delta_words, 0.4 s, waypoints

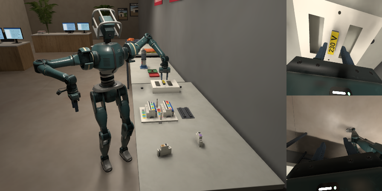R -477 607 1107, -1 100 0, -57 -1 82, 58. L 219 637 1793, 0 100 0, 100 0 6, 44. Base. Camera 752, 0 42 91, 100 0 0

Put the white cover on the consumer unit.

R right 0 L left 5 down 28 near 3 tipaway 0 B500500500
